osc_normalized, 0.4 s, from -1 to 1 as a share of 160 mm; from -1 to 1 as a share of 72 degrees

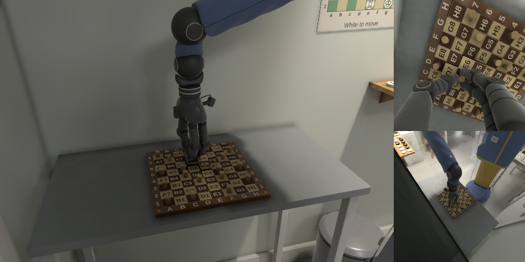R 759 -110 52, 1 1 -100, -100 3 -1, 1, tips 0 -12 177, 15 11 178, -15 12 178. Camera 96 300 514, 75 -49 -45, -56 -83 -2

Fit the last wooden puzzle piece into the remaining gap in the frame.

[0.006, -0.003, -0.049, 0.000, 0.000, -0.004, 1.00, 0.000, 0.000, 0.000, 0.000, 0.000, 0.000, 0.000, 0.000, 0.000]
